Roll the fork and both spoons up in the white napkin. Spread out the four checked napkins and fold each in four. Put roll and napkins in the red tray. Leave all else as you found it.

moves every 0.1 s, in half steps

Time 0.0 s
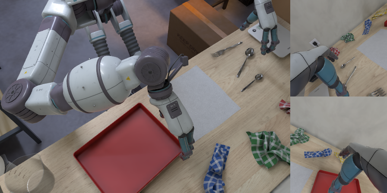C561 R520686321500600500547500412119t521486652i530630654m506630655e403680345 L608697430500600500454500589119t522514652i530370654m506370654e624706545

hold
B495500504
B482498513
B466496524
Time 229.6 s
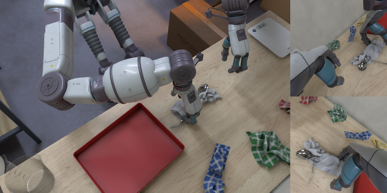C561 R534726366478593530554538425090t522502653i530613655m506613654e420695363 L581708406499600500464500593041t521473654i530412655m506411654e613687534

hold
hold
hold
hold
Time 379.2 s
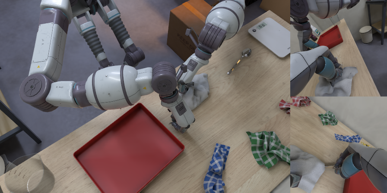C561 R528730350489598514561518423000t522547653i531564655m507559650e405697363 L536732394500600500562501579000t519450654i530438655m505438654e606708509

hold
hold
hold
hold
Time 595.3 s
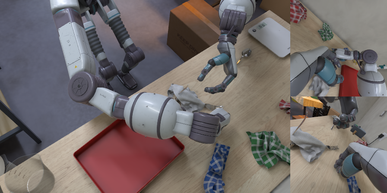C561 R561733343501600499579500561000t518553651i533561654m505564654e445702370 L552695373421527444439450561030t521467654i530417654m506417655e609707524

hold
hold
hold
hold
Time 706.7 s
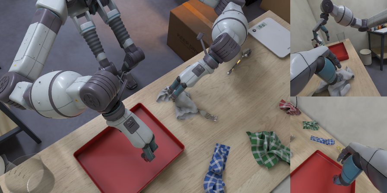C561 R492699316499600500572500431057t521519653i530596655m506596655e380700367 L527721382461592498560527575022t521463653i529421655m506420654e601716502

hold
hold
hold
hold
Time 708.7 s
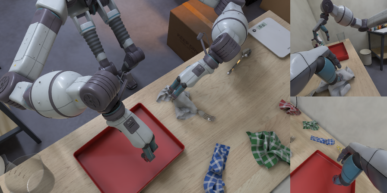C561 R492699316499600500572500431057t521519653i530596655m506596655e380700367 L527721382461592498560527575022t521463653i529421655m506420654e601716502

hold
hold
hold
hold
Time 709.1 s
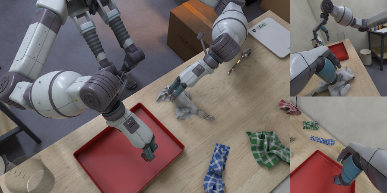C561 R492699316499600500572500431057t521519653i530596655m506596655e380700367 L527721382461592498560527575022t521463653i529421655m506420654e601716502

hold
hold
hold
hold
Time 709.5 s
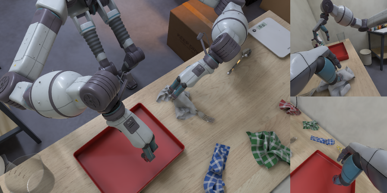C561 R492699316499600500572500431057t521519653i530596655m506596655e380700367 L527721382461592498560527575022t521463653i529421655m506420654e601716502

hold
hold
hold
hold
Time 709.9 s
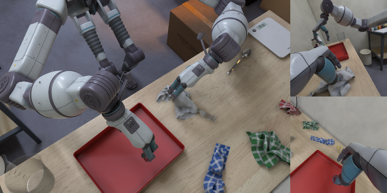C561 R492699316499600500572500431057t521519653i530596655m506596655e380700367 L527721382461592498560527575022t521463653i529421655m506420654e601716502

hold
hold
hold
hold
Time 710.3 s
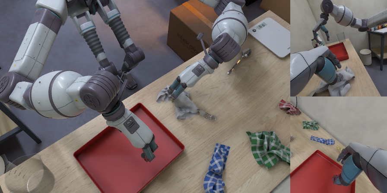C561 R492699316499600500572500431057t521519653i530596655m506596655e380700367 L527721382461592498560527575022t521463653i529421655m506420654e601716502

hold
hold
hold
hold
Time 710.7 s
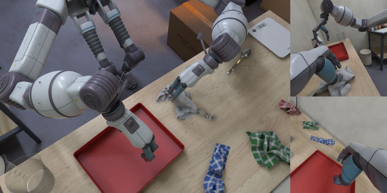C561 R492699316499600500572500431057t521519653i530596655m506596655e380700367 L527721382461592498560527575022t521463653i529421655m506420654e601716502

hold
hold
hold
hold
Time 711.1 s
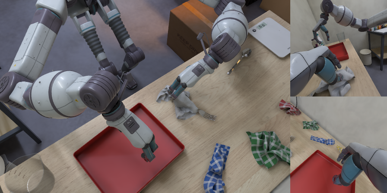C561 R492699316499600500572500431057t521519653i530596655m506596655e380700367 L527721382461592498560527575022t521463653i529421655m506420654e601716502

hold
hold
hold
hold
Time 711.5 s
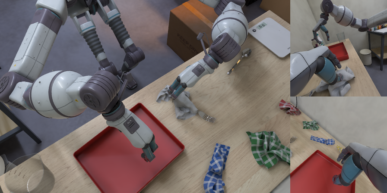C561 R492699316499600500572500431057t521519653i530596655m506596655e380700367 L527721382461592498560527575022t521463653i529421655m506420654e601716502

hold
hold
hold
hold
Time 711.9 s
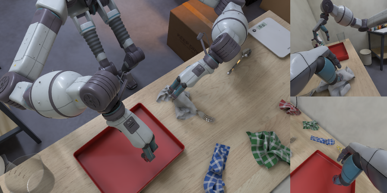C561 R492699316499600500572500431057t521519653i530596655m506596655e380700367 L527721382461592498560527575022t521463653i529421655m506420654e601716502

hold
hold
hold
hold
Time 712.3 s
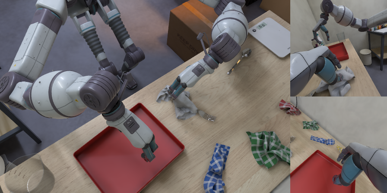C561 R492699316499600500572500431057t521519653i530596655m506596655e380700367 L527721382461592498560527575022t521463653i529421655m506420654e601716502

hold
hold
hold
hold
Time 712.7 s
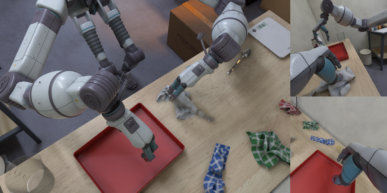C561 R492699316499600500572500431057t521519653i530596655m506596655e380700367 L527721382461592498560527575022t521463653i529421655m506420654e601716502

hold
hold
hold
hold
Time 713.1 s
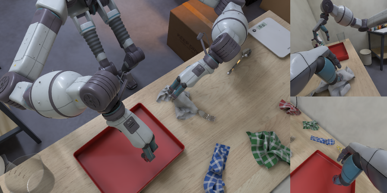C561 R492699316499600500572500431057t521519653i530596655m506596655e380700367 L527721382461592498560527575022t521463653i529421655m506420654e601716502

hold
hold
hold
hold
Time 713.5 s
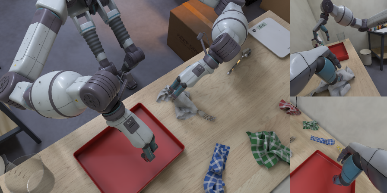C561 R492699316499600500572500431057t521519653i530596655m506596655e380700367 L527721382461592498560527575022t521463653i529421655m506420654e601716502

hold
hold
hold
hold
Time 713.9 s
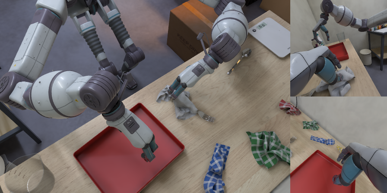C561 R492699316499600500572500431057t521519653i530596655m506596655e380700367 L527721382461592498560527575022t521463653i529421655m506420654e601716502

hold
hold
hold
hold
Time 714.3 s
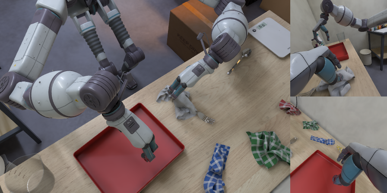C561 R492699316499600500572500431057t521519653i530596655m506596655e380700367 L527721382461592498560527575022t521463653i529421655m506420654e601716502

hold
hold
hold
hold
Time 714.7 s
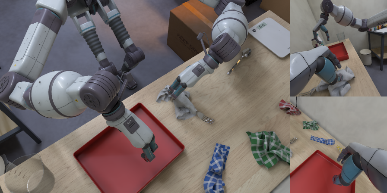C561 R492699316499600500572500431057t521519653i530596655m506596655e380700367 L527721382461592498560527575022t521463653i529421655m506420654e601716502

hold
hold
hold
hold
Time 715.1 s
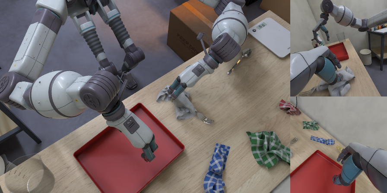C561 R492699316499600500572500431057t521519653i530596655m506596655e380700367 L527721382461592498560527575022t521463653i529421655m506420654e601716502

hold
hold
hold
hold
